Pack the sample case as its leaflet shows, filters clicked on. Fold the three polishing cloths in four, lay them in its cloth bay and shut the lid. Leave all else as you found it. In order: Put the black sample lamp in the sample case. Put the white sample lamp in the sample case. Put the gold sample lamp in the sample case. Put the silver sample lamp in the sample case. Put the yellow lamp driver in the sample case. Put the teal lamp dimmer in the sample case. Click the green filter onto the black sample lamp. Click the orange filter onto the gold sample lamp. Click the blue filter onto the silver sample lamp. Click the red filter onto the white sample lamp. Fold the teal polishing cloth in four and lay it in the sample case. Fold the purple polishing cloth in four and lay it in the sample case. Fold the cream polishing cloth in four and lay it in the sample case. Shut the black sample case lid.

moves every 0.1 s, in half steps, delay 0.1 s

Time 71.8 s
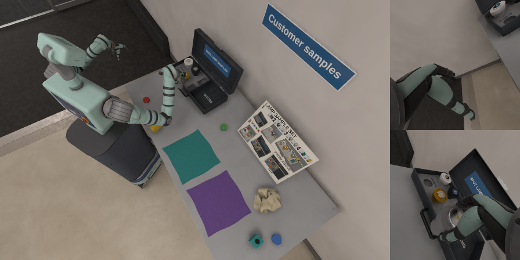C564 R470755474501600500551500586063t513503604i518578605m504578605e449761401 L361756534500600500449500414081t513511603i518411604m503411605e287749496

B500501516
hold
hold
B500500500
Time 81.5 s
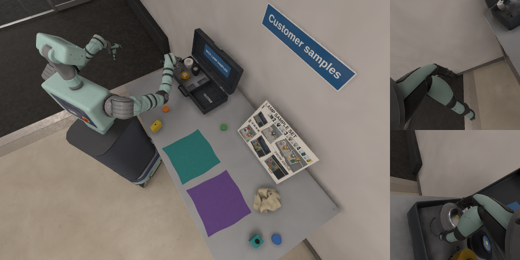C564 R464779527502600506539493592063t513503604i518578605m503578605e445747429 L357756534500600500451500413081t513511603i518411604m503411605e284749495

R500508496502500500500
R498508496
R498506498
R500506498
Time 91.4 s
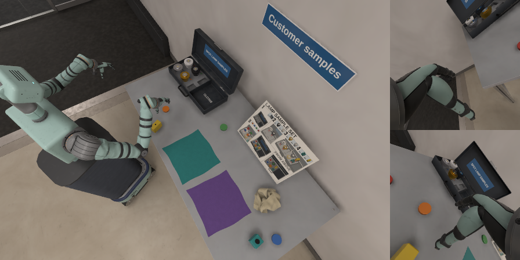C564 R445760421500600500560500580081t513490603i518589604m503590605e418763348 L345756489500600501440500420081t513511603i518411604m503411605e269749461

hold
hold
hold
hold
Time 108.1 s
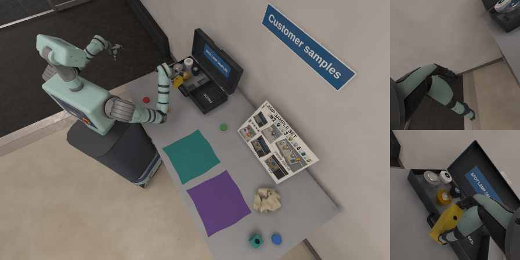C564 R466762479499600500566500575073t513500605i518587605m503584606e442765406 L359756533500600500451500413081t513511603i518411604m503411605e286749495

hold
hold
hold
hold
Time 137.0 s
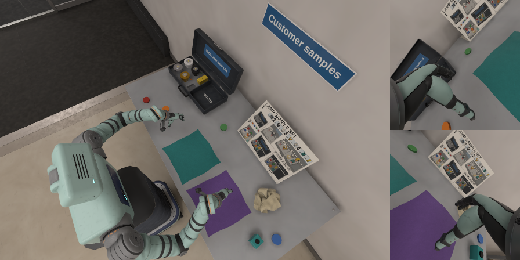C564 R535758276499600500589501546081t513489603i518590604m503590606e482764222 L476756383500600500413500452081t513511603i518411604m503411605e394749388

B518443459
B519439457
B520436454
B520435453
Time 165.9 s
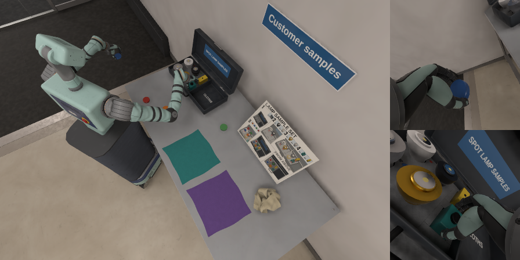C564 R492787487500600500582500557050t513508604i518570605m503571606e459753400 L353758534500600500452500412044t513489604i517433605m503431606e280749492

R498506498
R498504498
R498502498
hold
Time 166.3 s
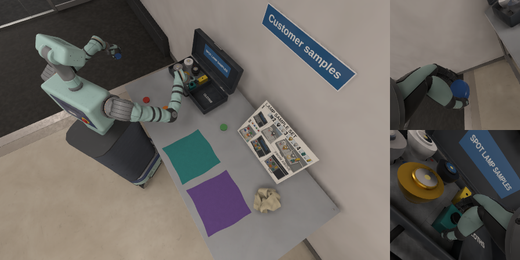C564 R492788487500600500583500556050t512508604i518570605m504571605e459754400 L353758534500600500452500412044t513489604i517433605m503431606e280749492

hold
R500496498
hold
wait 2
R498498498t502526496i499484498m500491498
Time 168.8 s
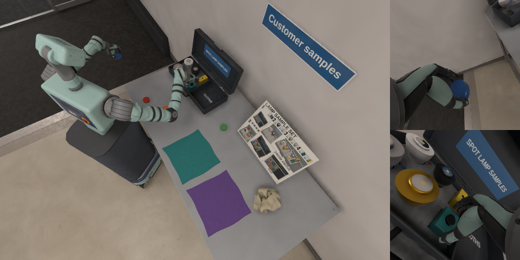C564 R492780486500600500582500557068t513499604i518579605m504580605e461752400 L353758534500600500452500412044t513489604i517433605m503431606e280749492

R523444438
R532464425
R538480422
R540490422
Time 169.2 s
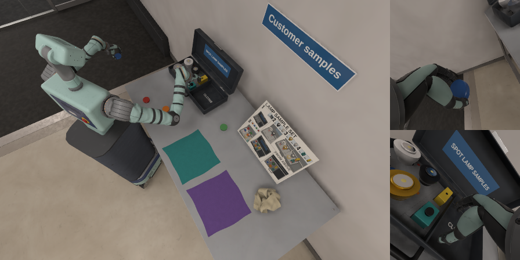C564 R498770472500600500582500557068t513499604i518579605m504580605e465751388 L353758534500600500452500412044t513489604i517433605m503431606e280749492

R542496422
R542498422
R544500422500502500500
R544500422
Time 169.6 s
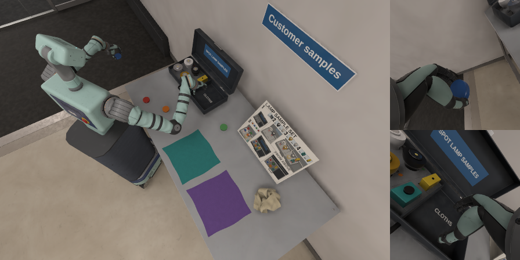C564 R508770455500600500582500557068t513499604i518579605m504580605e467749373 L353758534500600500452500412044t513489604i517433605m503431606e280749492

R546498422
R546500422
R546502424498502500500 Lt500483498i501511499
R548500427
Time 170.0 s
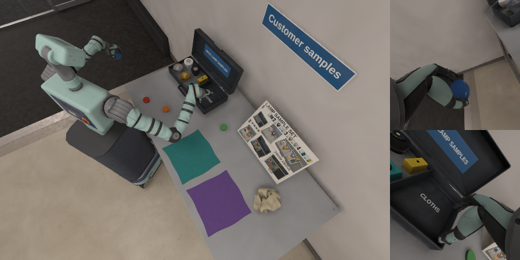C564 R518771439500600501583500556068t513499604i518579605m504580605e466746360 L354758534500600500452500412044t513489604i517433605m503431606e280749492

R548500427500502500500
R550502427
R552504429
R552508431
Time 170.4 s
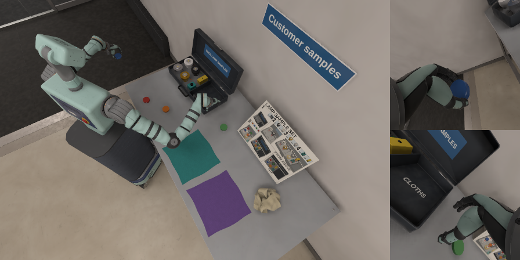C564 R530772423500600500583500555068t513499604i518579605m504580605e466743352 L354758534500600500452500412044t512489604i519433605m503431606e280749492

R553514433
R548532441
R541548450 Lt502483497i499510498m500507499
R532552459
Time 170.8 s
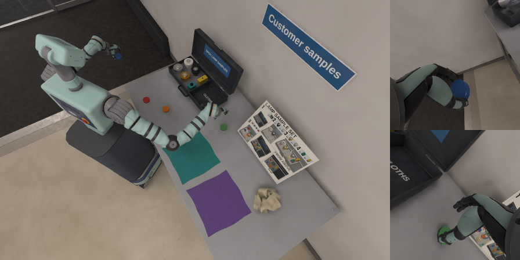C564 R541778409499600500583500555068t513499604i518579605m504580605e465742350 L354758534500600500452500412044t512489604i519433605m503431606e280749492

R526546467
R516534478
R509520487
R503506492
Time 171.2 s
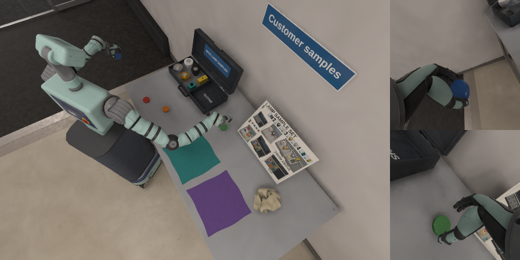C564 R547788403499600500584500555068t513499604i518579605m504580605e465744352 L354758534500600500452500412044t513489604i519433605m503431606e280749492

hold
hold
R498496500
R498498500 Lt503483497i499510499m500506499
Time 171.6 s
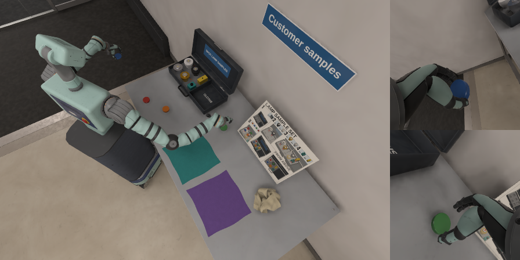C564 R548788402500600500584500555068t513499604i518579605m504580605e465744352 L354758534500600500452500412044t513489604i519433605m503431606e280749492

R496506502
R494516501500502500500
R496528502
R496534502
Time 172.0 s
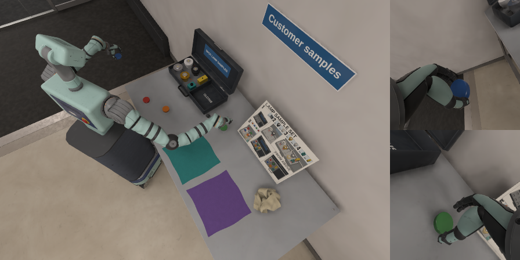C564 R547793403500600500584500554068t513499604i518579605m504580605e465745353 L354758534500600500452500412044t515489604i518432605m503431606e280749492

R496528500
R498516498 Lt500483498i499511499
hold
hold
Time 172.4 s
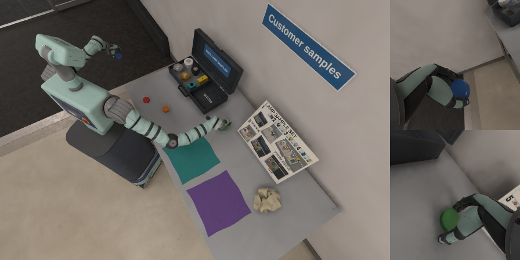C564 R547798402500600500584500554068t513499604i518579605m504580605e464747355 L354758534500600500452500412044t514489604i518432605m503431606e280749492

R496496500
hold
R498496500t500503500i500497500m500497500
Rt500505500i500495500m500495500
Rt500505500i500495500 Lt499483497m501506499
Rt500505500i500495500m500495500
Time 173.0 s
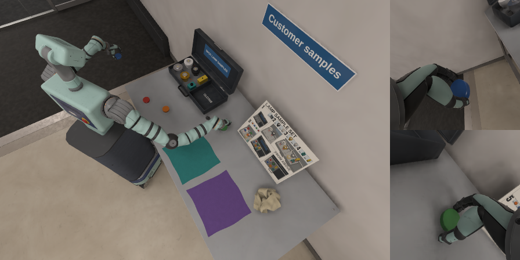C564 R547798403500600500584500554062t513502604i518576605m504577605e464747355 L354758534500600500452500412044t514489605i518432605m503431606e280749492

Rt500505500i500495500m500495500
Rt500505500i500495500m500495500
Rt500505500i500495500m500495500
Rt500505500i500495500m500495500
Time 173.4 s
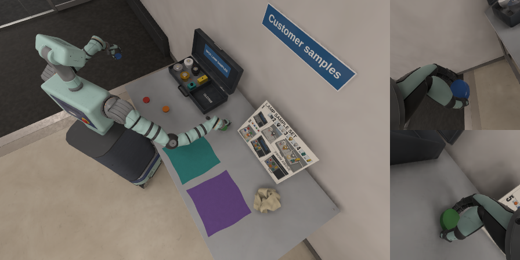C564 R547798403500600500584500554051t513507604i518570605m504571605e464747355 L354758534500600500452500412044t513489604i518433605m503431606e280749492

Rt499500500i500495500m500495500
Rt500503500i500498500m500499500
Rt500510499i499495499m500498499
Rt501518498i499492499m500497499
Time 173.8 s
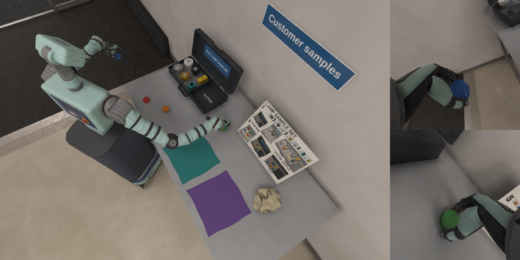C564 R547798403500600500584500554048t513508604i518567605m504568606e464747355 L354758534500600500452500412044t513489604i518433605m503431606e280749492

Rt501518498i499491499m500496499
Rt501518498i500489499m500493499
hold
hold
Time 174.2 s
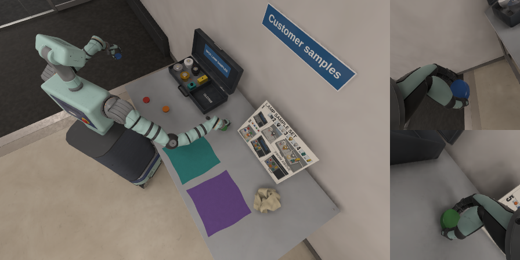C564 R547798403500600500584500554045t513511604i518567605m503568605e464747355 L354758534500600500452500412044t513489604i518433605m503431606e280749492

hold
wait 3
R496494502
Lt502483498
R498496500
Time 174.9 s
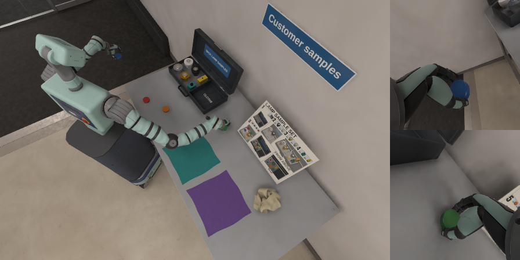C564 R547797403500600500584500554044t513510604i518567605m503568605e464747355 L354758534500600500452500412044t513489605i518433605m503431606e280749492

hold
hold
R498480500
R496462500
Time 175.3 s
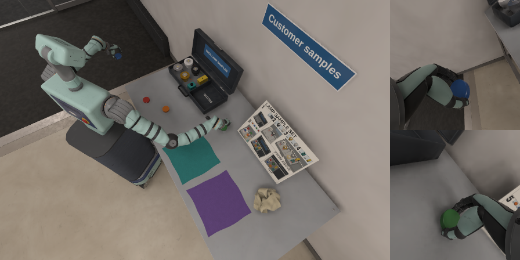C564 R547797403500600500584500554044t513510604i518567605m503568605e464747354 L354758534500600500452500412044t513489605i518433605m503431606e280749492

R494440499500498498500
R493424505500496498500
R482420522500494500500
R470424537500492500500
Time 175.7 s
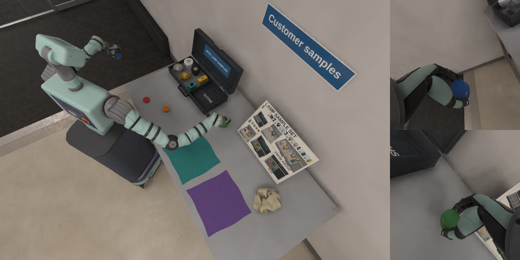C564 R546784404501600500583499556044t513510604i518567605m503568605e466742350 L354758534500600500452500412044t513489605i518433605m503431606e280749492

R463434550500492500500e510488503
R457444560500492502500e511494513
R455458566500490502500
R452472571500490500500
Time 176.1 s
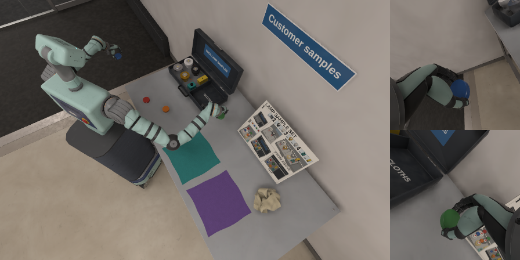C564 R538771416500600500579500561044t513510604i518567605m503568605e468740352 L354758534500600500452500412044t513489605i518433605m503431606e280749493

R454482576500490500500
R456486578502490500500
R458488578502490500500
R457490580500492500500
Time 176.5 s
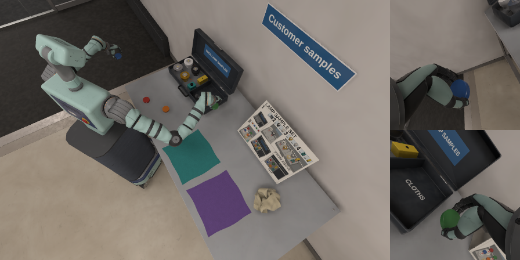C564 R528768433501600500575500567044t513510604i518567605m503568605e470741359 L354758534500600500452500412044t513489605i518433605m503431606e280749493

R459492582500492500500
R461492580502492500500
R463492581502492500500e501510566
R463494583502490502500e498510572
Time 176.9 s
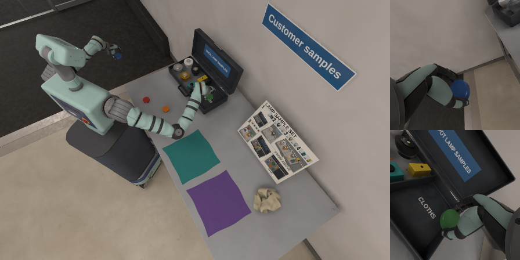C564 R520767451501600500571500571044t513510604i518567605m503568605e471742372 L354758534500600500452500412044t513489605i518433605m503431606e280749492

R465494583500490500500
R467494583500492500500
R469492583502492500500
R467494583502492500500
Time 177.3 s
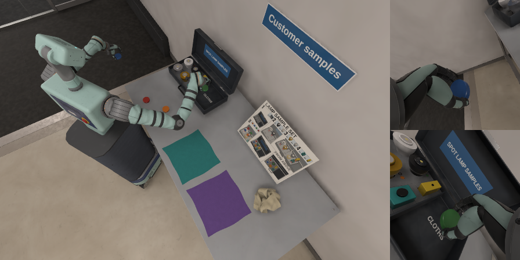C564 R513766470500600499566501575044t513510604i518567605m503568605e471743388 L354758534500600500452500412044t513489605i518433605m503431606e280749492

R469494583500492498500
R471494583500492498500
R471496583502492500500
R471496583502492500500
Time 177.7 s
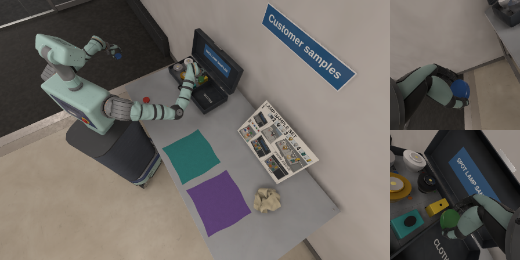C564 R506766489500600499561500579044t513510604i518567605m503568605e468740405 L353758534500600500452500412044t513489605i518433605m503431606e280749492

R471496583502492500500
R473496586502492500500
R479504584t502518497i499489498
R481512580
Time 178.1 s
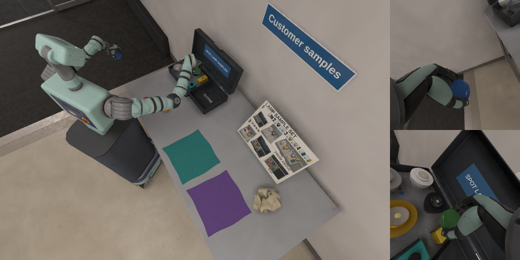C564 R501766508500600500556501583044t513510604i518567605m503568605e462733422 L353758534500600500452500412044t513489605i518433605m503431606e280749492

R488524561
R492534539
R496534518
R500524502
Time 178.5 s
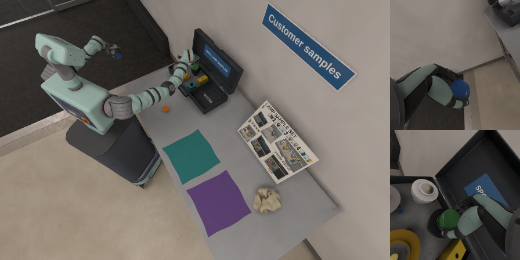C564 R498773520500600499556501583044t513511604i518567605m503568605e456727433 L353758535500600500452500412044t513489605i518433605m503431606e280749492

R501512494
hold
hold
hold
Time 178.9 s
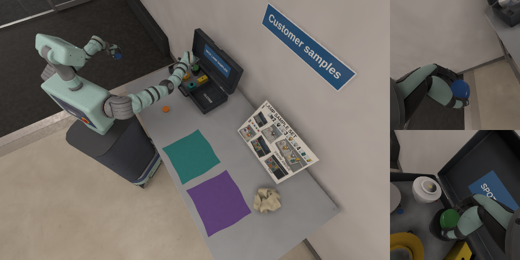C564 R498775521500600500556500583044t513511604i518567605m503568605e455727434 L353758534500600500452500412044t513489605i518433605m503431606e280749492

hold
hold
R499498494
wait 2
Rt500517497
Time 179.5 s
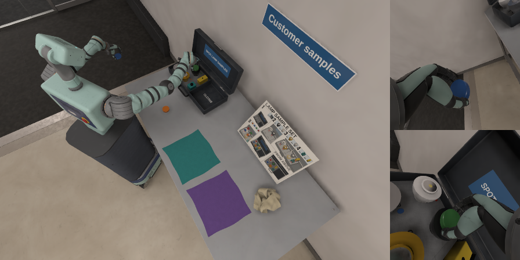C564 R498776520500600500556500583044t513511604i518567605m503568605e455728433 L353758534500600500452500412044t513489605i518433605m503431606e280749492

hold
hold
hold
R500498496498500500500
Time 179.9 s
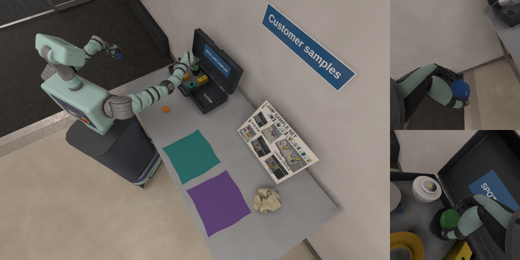C564 R498776520500600500556500583044t513510604i518567605m503568605e455728433 L353758534500600500452500412044t513489605i518433605m503431606e280749492

Lt500483497
R498500496
R498502496500500502500
R498502496
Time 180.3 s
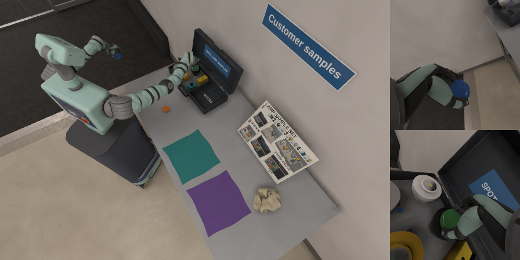C564 R499777520499600499556501583044t513510604i518567605m503568605e455727434 L353758534500600500452500412044t513489605i518433605m503431606e280749492

R498500496
R498502496
R498502496
R496502496
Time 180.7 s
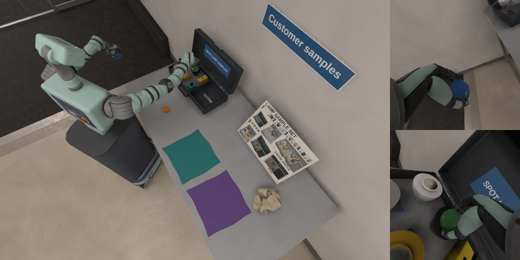C564 R499778520499600499556501583044t513510604i518567605m503568605e454726435 L353758534500600500452500412044t513489605i518433605m503431606e280749492

R496502496
R498502496
R498504496
hold
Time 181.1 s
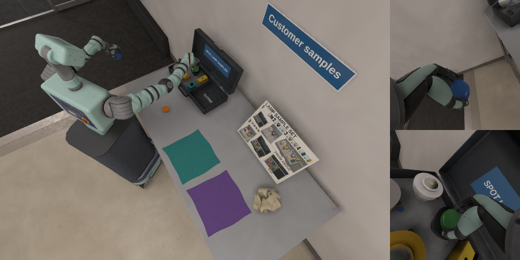C564 R499778520499600499556501583044t512510604i518566605m503568605e454726435 L353758534500600500452500412044t513489605i518433605m503431606e280749492

R498506496
hold
R500498496500500500500
hold
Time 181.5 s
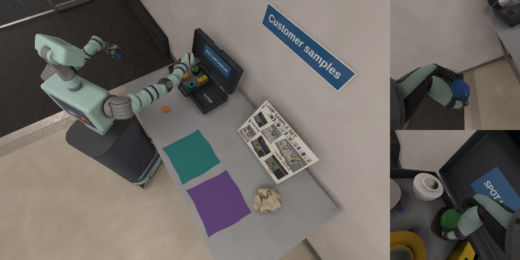C564 R499778520499600499556501583044t512510604i518566605m503567605e454726436 L353758534500600500452500412044t513489605i518433605m503431606e280749492

hold
R499498494
Lt502483497
hold
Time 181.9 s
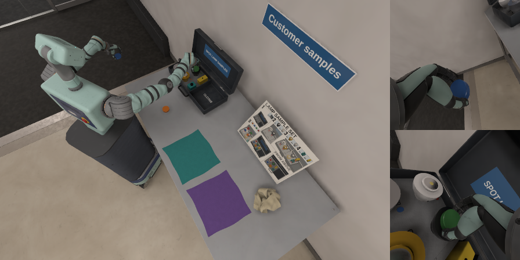C564 R499778520499600499556501583044t512510604i518566605m503567605e454726435 L353758534500600500452500412044t513489605i518433605m503431606e280749492

R499500494t501521497i499488499m501493499
R499504494t502528494i499484497m501491498
R499508494t502529494i499483497
R499512494t502529493i499482496m500490498
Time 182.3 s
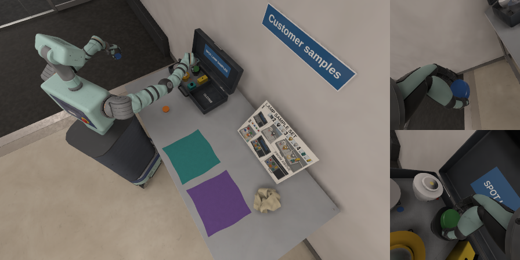C564 R499778520500600500556500583044t512511604i518566605m504567605e454726435 L353758534500600500452500412044t513489604i518433605m503431606e280749492

R499514494
hold
R501516494
hold
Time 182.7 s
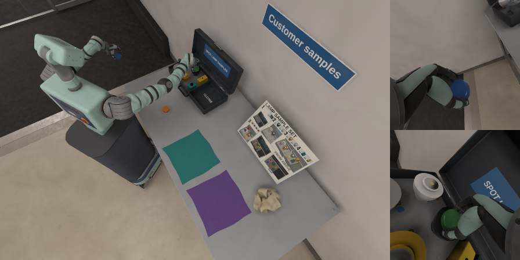C564 R499779521500600500556500583043t512511604i517566605m503567605e454726436 L353758534500600500452500412044t513489604i518433605m503431606e280749492

hold
R499518494
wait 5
R501516494
hold
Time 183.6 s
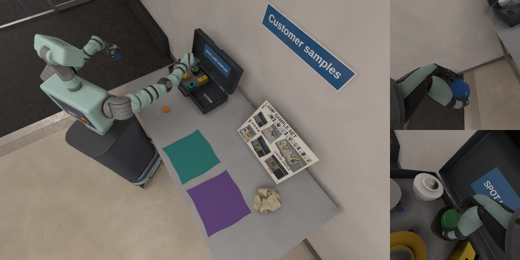C564 R499779521500600500556500583043t512511604i517566605m503567605e453725436 L353758534500600500452500412044t513489604i518433605m503431606e280749492

hold
R499518492
hold
R501518494
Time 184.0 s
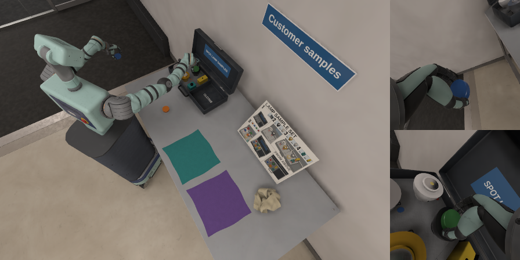C564 R498779521500600500556500583043t512511604i517566605m503567605e454726436 L353758534500600500452500412044t513489604i518433605m503431606e280749492

hold
hold
hold
R501512492t504535490i500478495m501488497
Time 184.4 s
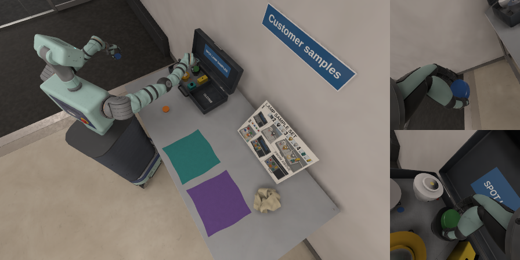C564 R499779521500600500556500583043t512511604i517566605m503567605e453725436 L353758534500600500452500412044t513489604i518433605m503431606e280749492

R501506492t503533491i500479496m501488498
Rt501512498i500493499m500496499
Rt500499500i499501500m500501500
Rt500499500i499502500
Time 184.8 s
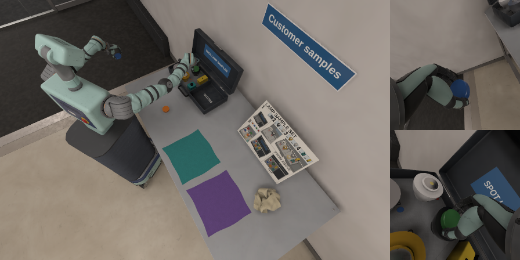C564 R499778521500600500556500583044t512510604i518566605m503567605e454726435 L353758534500600500452500412044t513489604i518433605m503431606e280749492

R499506494t500498500i499502500m500502500
Rt500498500i500502500m500503500
Rt500494500i500506500m500506500 Lt500483498
Rt501492500i500510501m500510501
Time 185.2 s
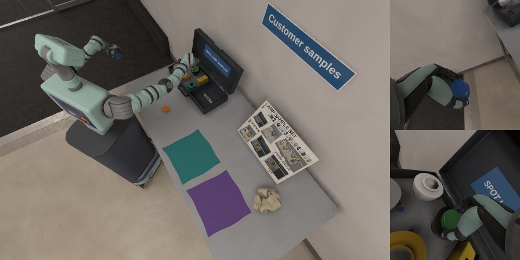C564 R499779520500600500556500583050t512507604i517569605m503571604e454726435 L353758534500600500452500412044t513489604i518433605m503431606e280749492

Ri501511501m500510501
Ri501509500m501509501
R499502494t501499501i501502500
R499492494t500502501i500498500
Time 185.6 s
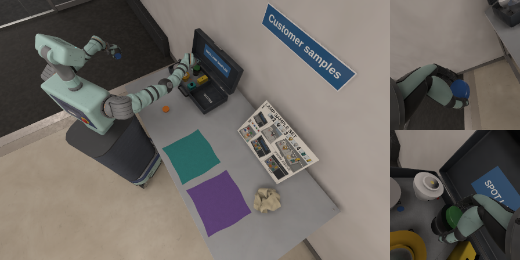C564 R499779520500600500556500583069t513500604i518581605m504582605e454727435 L353758535500600500452500412045t513489605i518433605m503431606e280749492

R499484494t500503500i500496500m500499500
R497478492i500497500m500496500
R495476489i500498500m500494500
R497484490
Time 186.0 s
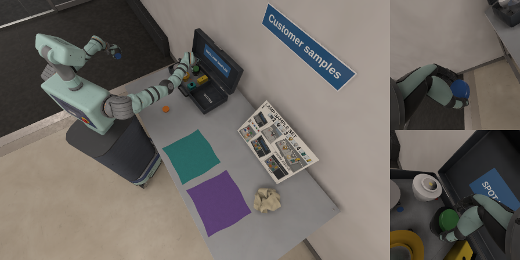C564 R499776520499600499556501583062t513503604i518577605m504579605e456728433 L353758534500600500452500412045t513489605i518433605m503431606e280749492

R499492494
hold
Rt500504500i500497500m500497500
Rt500506500i500495500m500495500
Rt500506500i500495500m500495500
